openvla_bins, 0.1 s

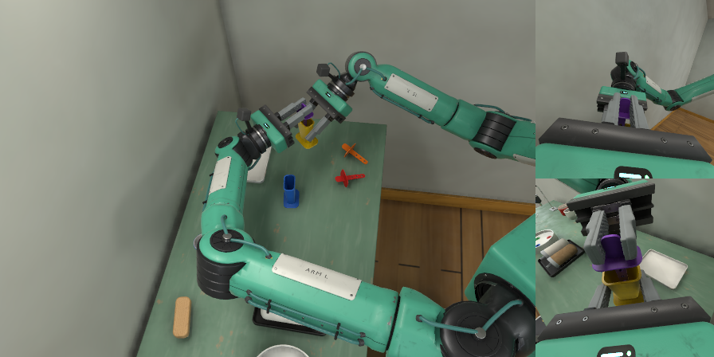R 92 -124 1255, -65 72 24, -56 -66 50, 45. L 88 -173 1188, 81 -58 12, 55 67 -50, 17. Camera 1140, -11 -56 -82

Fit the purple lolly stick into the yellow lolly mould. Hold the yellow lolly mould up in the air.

127 128 128 128 128 128 82 129 132 133 128 128 128 0
